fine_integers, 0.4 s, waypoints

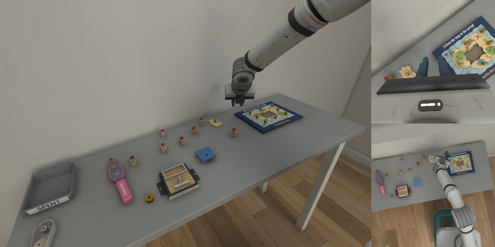R 736 138 86, 52 -24 -82, -41 -91 1, 24. Camera 84 527 465, 83 -19 -53, -28 -96 -9
73560,13794,8626,28099,-6027,8854,2352

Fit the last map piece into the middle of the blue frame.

72141,23882,7058,28381,-4947,9455,2352
